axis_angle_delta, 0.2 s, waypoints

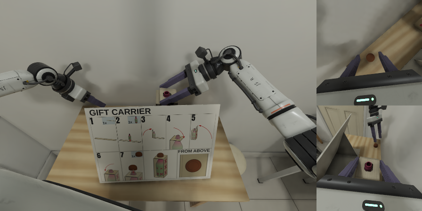R 527 99 201, -20 77 -60, 97 25 0, 79. L 504 429 90, 42 -15 -90, -33 -94 0, 72. Base. Head 15 49. Camera 145 20 578, 64 17 -75, 26 -97 0

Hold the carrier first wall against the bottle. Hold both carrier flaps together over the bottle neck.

right position: 0.1 0.0 -0.2; rotation: -0.74 -0.61 -0.30 0.2; gripper: 7.6
left position: 0.0 0.0 -1.8; rotation: 0.00 0.00 1.00 0.5
base: 0.0 0.0 0.0
head: -0.2 -0.1
